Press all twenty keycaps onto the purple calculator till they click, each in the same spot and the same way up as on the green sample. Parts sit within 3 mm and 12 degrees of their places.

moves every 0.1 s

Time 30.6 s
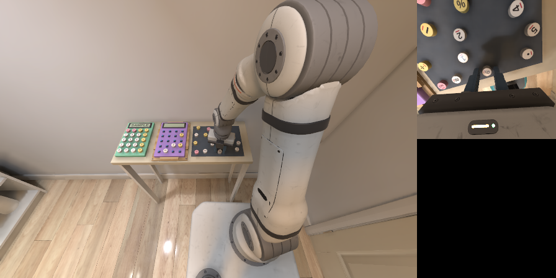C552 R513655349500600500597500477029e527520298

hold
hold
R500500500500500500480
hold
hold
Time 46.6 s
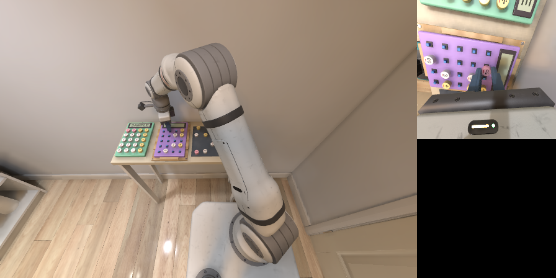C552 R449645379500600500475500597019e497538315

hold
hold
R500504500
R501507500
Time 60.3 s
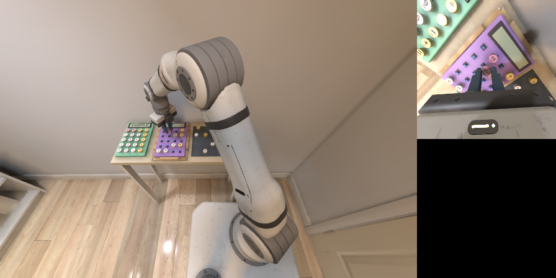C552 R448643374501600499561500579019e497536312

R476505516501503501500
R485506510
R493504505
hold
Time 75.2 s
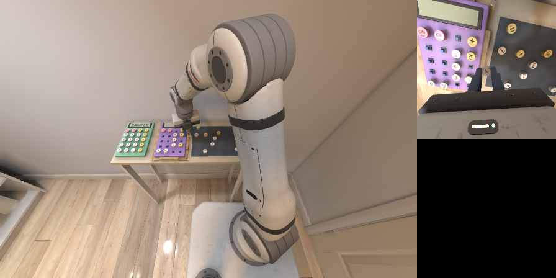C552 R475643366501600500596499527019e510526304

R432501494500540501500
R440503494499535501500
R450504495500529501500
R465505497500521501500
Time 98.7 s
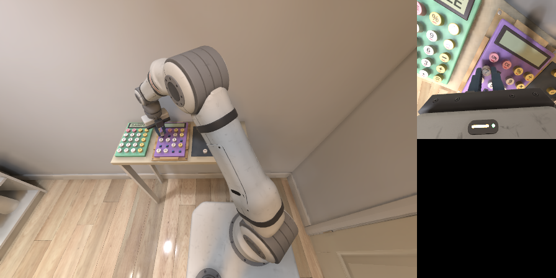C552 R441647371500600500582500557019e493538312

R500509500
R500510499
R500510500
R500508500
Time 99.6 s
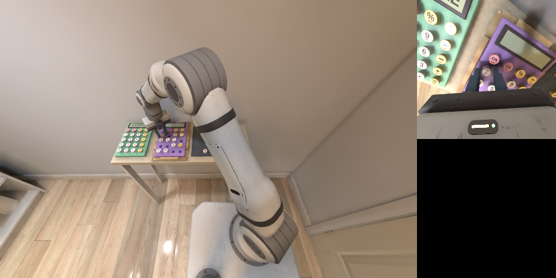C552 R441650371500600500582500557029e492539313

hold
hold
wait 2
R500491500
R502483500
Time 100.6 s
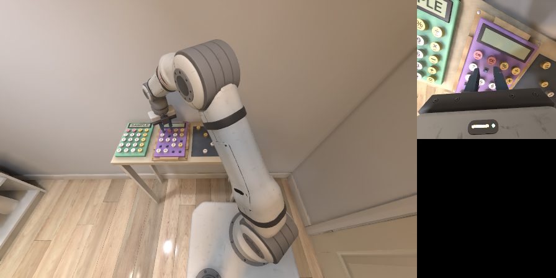C552 R451644375500600500589500546029e499535312

R562502525500523500500
R562504525500523500500
R556510522500521500500
R546515519500517500500
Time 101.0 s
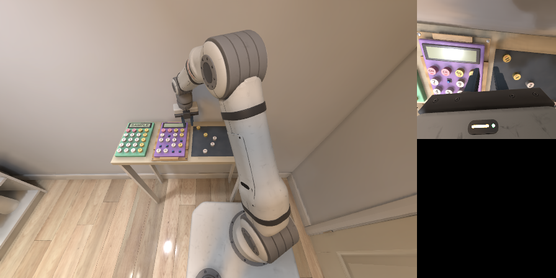C552 R476646385499600500599501515029e510534317

R532516514500512499500
R520513508500507499500
R509507503
R503502501
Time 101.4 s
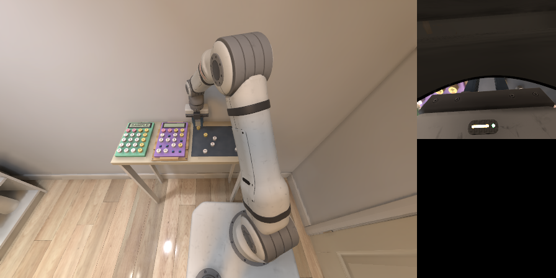C552 R486651389500600500600500503029e513535321

hold
hold
R499506500
R499512500
R500512500500501500500
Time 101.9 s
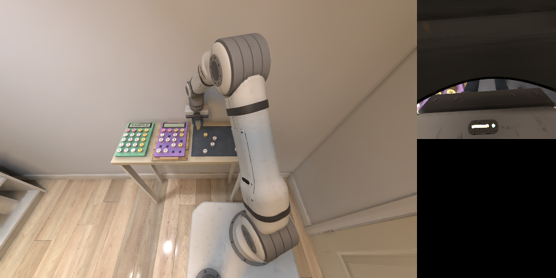C552 R486653389500600500600500503029e513536322

R500507500
hold
R500501500
R500500500500500500480
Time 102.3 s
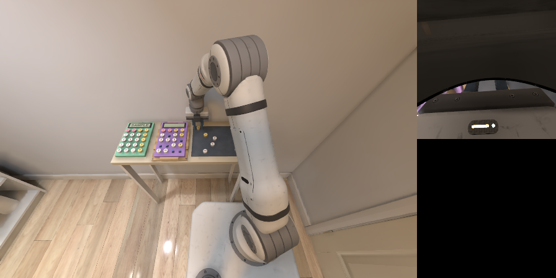C552 R486656389500600500600500502029e512537323

hold
hold
hold
hold
hold
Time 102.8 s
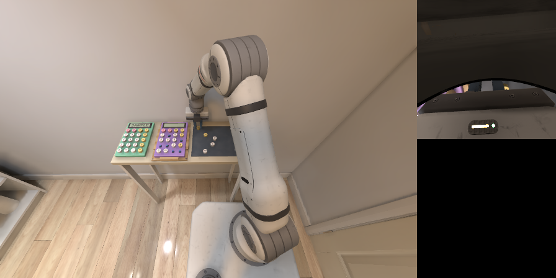C552 R486656389500600500600500502019e512537323

R500492500
R500483499500498500500
R497476493500489500500
R494475487500478500500
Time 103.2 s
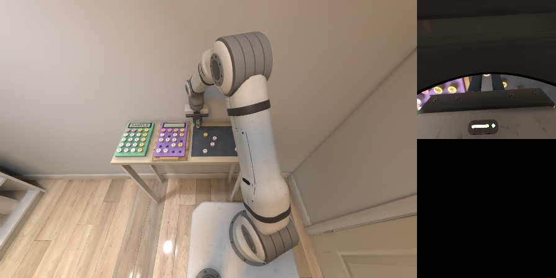C552 R485650388500600500600500509019e513535319

R490479479500465500500
R487484472500454500500
R485491469500449499500
R485497468500447499500
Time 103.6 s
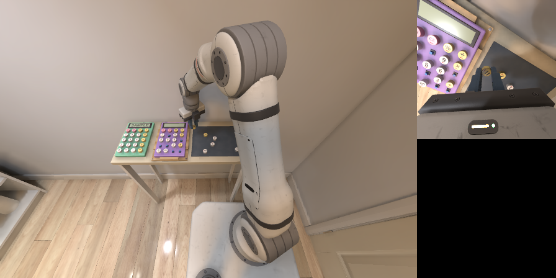C552 R481643379500600500582500557019e513529310

R485500469500446500500
R485500469500446500500
R485500468500446500500
R485500468500446500500
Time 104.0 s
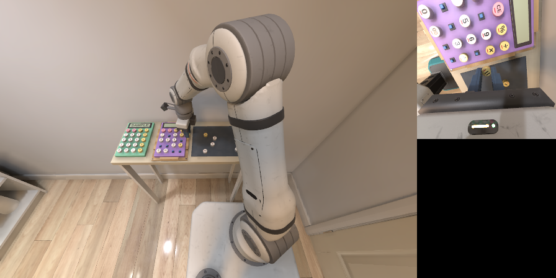C552 R474643364500600500509500600019e512525303

R485500468500446500500
R485500469500447499500
R487502472500453499500
R490503477500461500500
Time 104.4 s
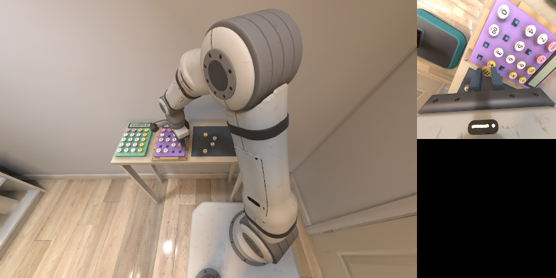C552 R468643353501600500445500583019e510523296

R493504485500472501500
R495506490500483500500
R497505496500492500500
hold
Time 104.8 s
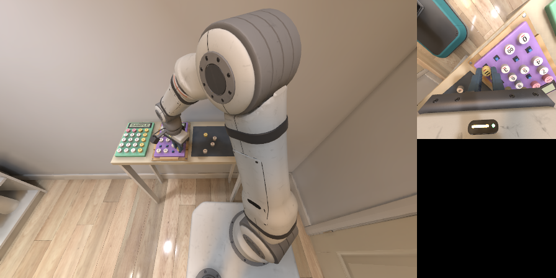C552 R465645347500600501418500558019e509523295

hold
R501501499
R502502499
R502504500
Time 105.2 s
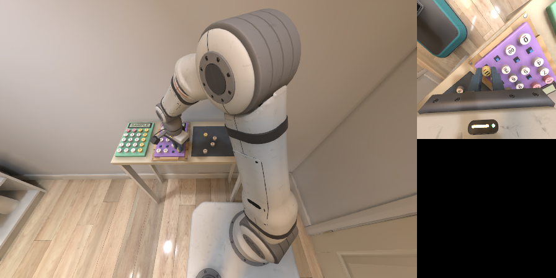C552 R466646347500600501418500558019e509523295

R501506500
R500508500
R499508500
R500509500
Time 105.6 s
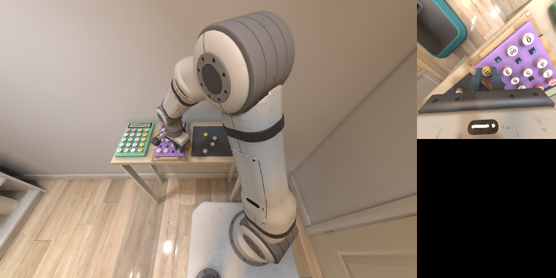C552 R466649347500600501418499558019e508524297

R500511500
R500509500
hold
hold
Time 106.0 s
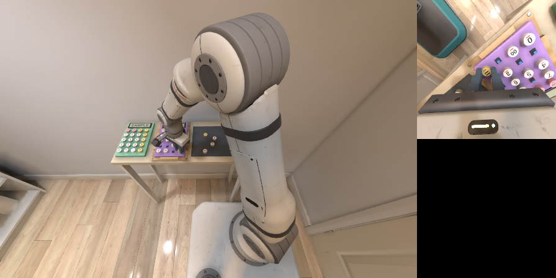C552 R465650347500600501418499558019e507524297

R501505500499500500510
R501502500
R501501500
hold
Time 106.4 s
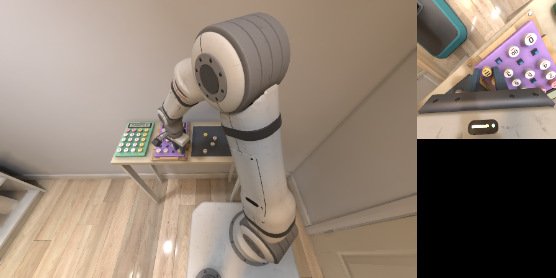C552 R466650347500600500418500558029e508524297

hold
hold
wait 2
R500491500
R502484500500501500500
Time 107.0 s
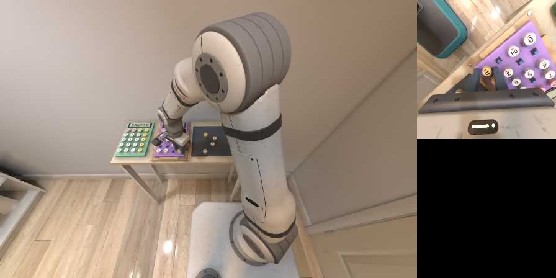C552 R466649347500600500418500558029e508524296

R512485500500508500500
R524491502500517500500
R541496504500528500500
R553498505500536500500
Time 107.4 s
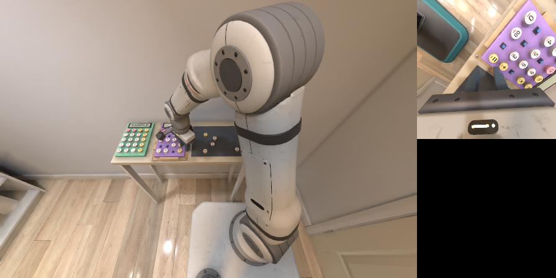C552 R473644347499600500429500571029e515521293

R559499505500541500500
R561500505500543499500
R562500505500543499500
R562501505500542500500
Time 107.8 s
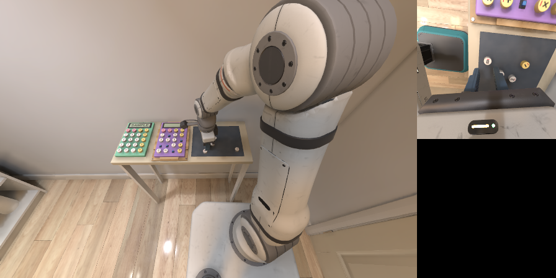C552 R500644349500600501489499599029e525518290

R563502505499543500500
R561504505499542499500
R554510505500537499500
R545516504500531499500
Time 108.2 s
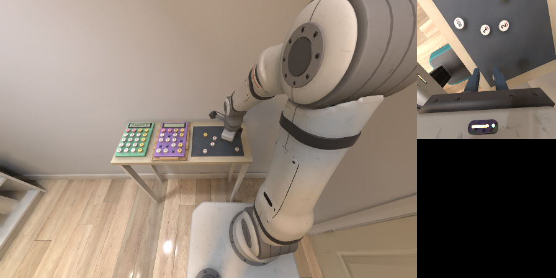C552 R525646351499600500546500589029e533518290

R532517503500522499500
R520513502500513499500
R509507501500506499500
R503502500
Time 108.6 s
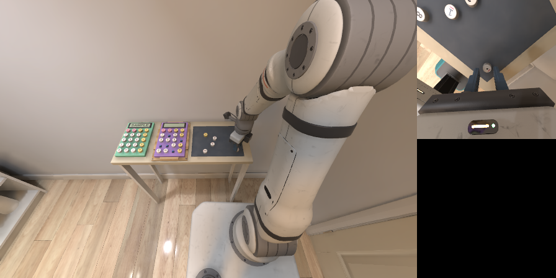C552 R534651352500600500565500576029e536519295

hold
hold
R500506500
R501511500
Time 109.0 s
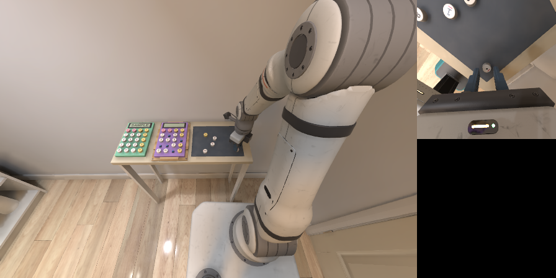C552 R534652352500600500565500576029e536519296

R500511500
R500507500
hold
hold
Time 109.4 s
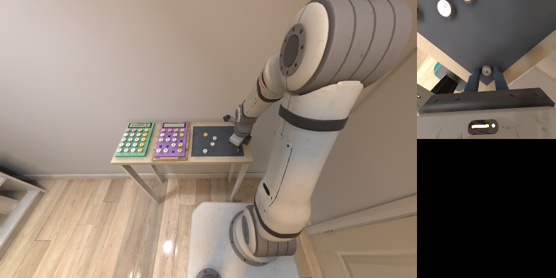C552 R534655352500600500565500576029e536520299

R500500500
R500500500500500500480
hold
hold
hold
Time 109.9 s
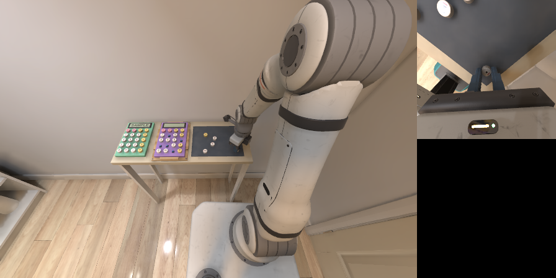C552 R534656352500600500565500576019e536520299

hold
hold
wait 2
R500492500
R498484500500502500500
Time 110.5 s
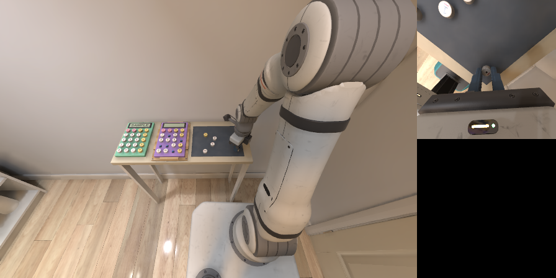C552 R534655352500600500565500576018e536520298

R487477498500508500500
R472475498500517500500
R453478497500527501500
R440484495500535501500
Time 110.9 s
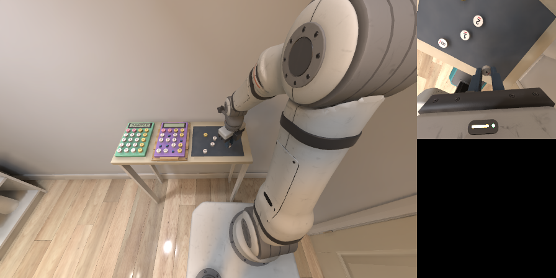C552 R520644351501600501584499554018e532517289

R433492494500540501500
R431497495499542501500
R430501495499542502500
R430501495500542502500
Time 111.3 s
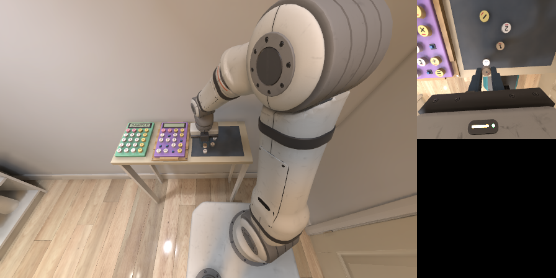C552 R492643349501600500600499496018e523518290

R430500494500542502500
R431500494500542502500
R439502495499537501500
R449504496499531501500
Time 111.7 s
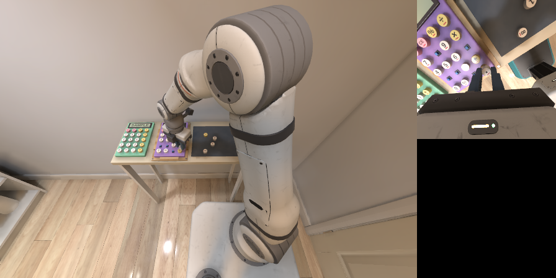C552 R465643347501600500583499444018e511522294

R465506498500522501500
R478507499500513501500
R490504500500506501500
hold
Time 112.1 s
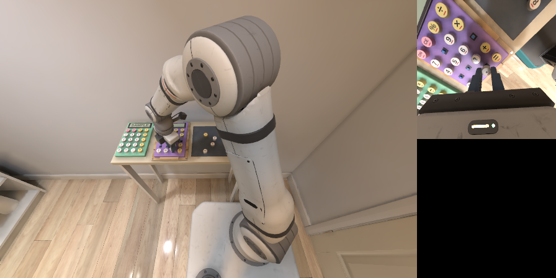C552 R457645347500600500572500430018e505525296

R500500500
hold
R500501500
R501504499
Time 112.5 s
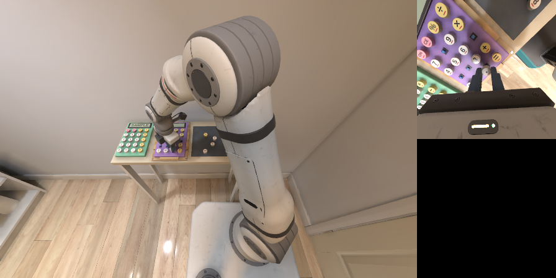C552 R457646347500600500572500430018e505525296

R501508499
R501510500
R500510500
R500510500
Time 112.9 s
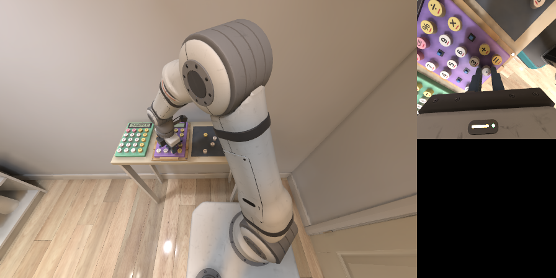C552 R457649347500600500572500430018e503526298

R500509500
R500509500
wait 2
R500505500500500500510
R500501500
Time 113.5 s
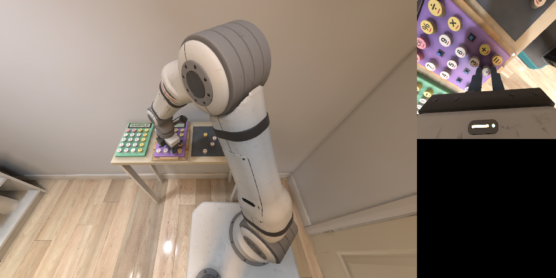C552 R457650347500600500572500430018e503526298

hold
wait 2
R500499500
hold
hold
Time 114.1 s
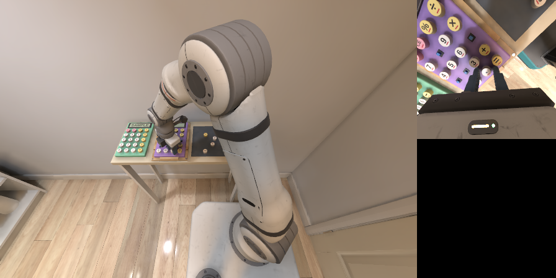C552 R457650347500600500572500430028e503526298

hold
R500492500
R502484500
R511484501500501500500
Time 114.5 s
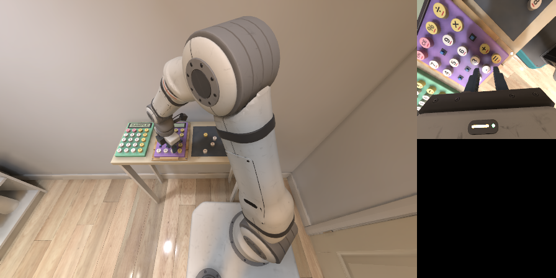C552 R458646347500600501572501430028e505525297

R522491502
R536496503500502500500
R546499504500503500500
R552501505500503500500
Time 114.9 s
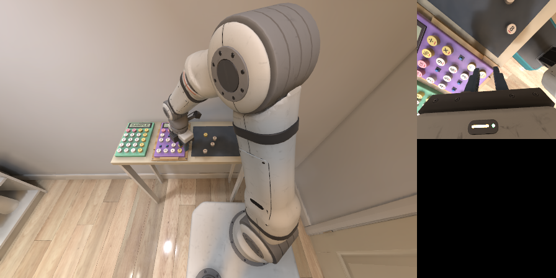C552 R474644348499600500569501428028e513522294

R553504505500503499500
R547510504500503499500
R539516503
R528517503500501499500
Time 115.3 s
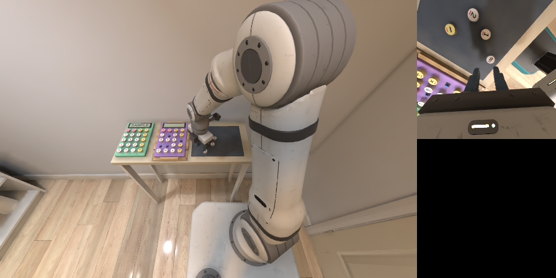C552 R491648349499600500567500426028e520520294

R517513502
R508507501
hold
hold
hold
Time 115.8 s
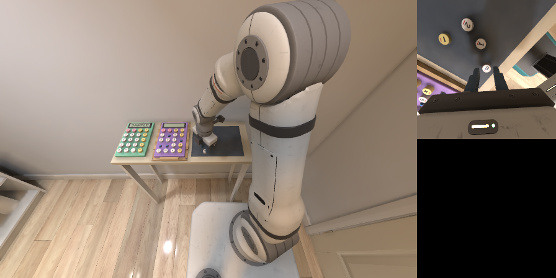C552 R495652350500600500567500425028e521521296

R500505500
R500511500
R500511500
R500507500
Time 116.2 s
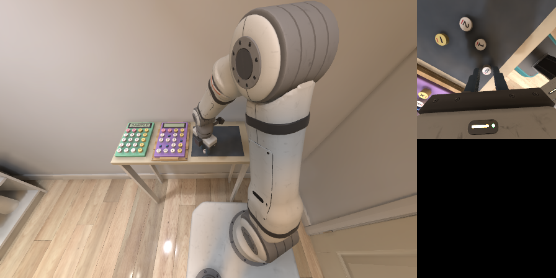C552 R495655350500600500567500425028e519522299

R500503500
hold
hold
R500500499500500500481
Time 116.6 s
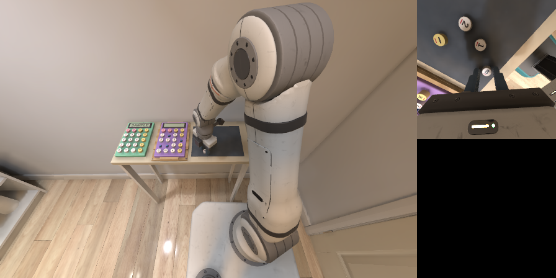C552 R495656350500600500567500425028e519522300

hold
hold
hold
hold
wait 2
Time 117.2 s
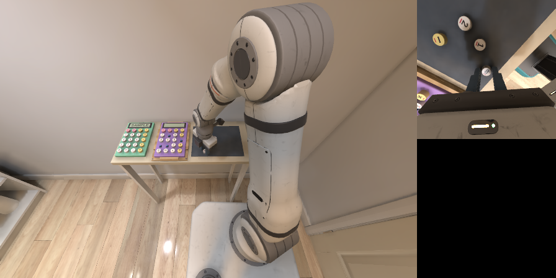C552 R495656350500600500567500425020e519522299

hold
hold
hold
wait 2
R500491500
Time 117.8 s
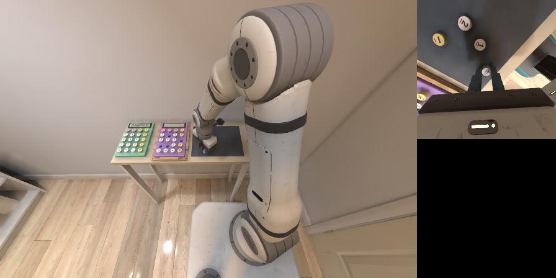C552 R495656350500600500567500425019e519522299

R499483501500499500500
R491477504500491500500
R480476509500479500500
R466478515500466500500
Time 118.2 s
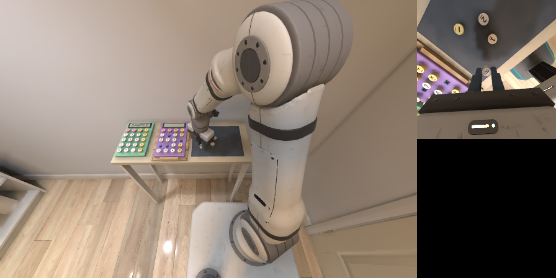C552 R490646353500600500580500441019e520520295

R456484519500457500500
R450492521500451500500
R449497522500449500500
R449499522500449500500
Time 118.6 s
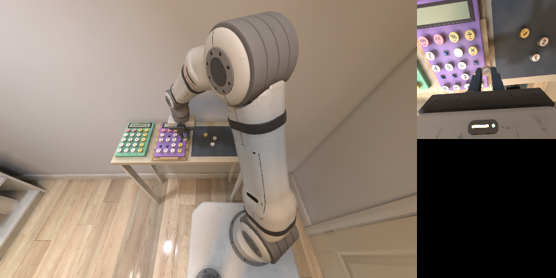C552 R469643362501600500600499507019e511525301

R450500522500450500500
R456502520500455501500
R464503516501463501500
R475505511501474501500
